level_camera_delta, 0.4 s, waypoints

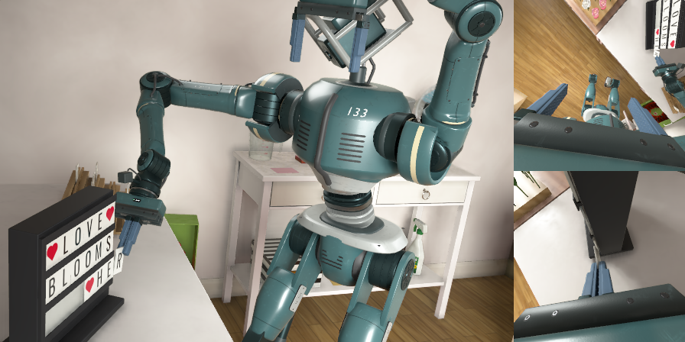R -229 540 1157, -15 74 -65, -97 0 23, 2. L 127 81 1025, 0 100 0, -79 0 61, 110. Base. Camera 637, 3 28 96, 99 -11 0

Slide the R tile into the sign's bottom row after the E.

R499499492500500500498 L500500500 B500500500
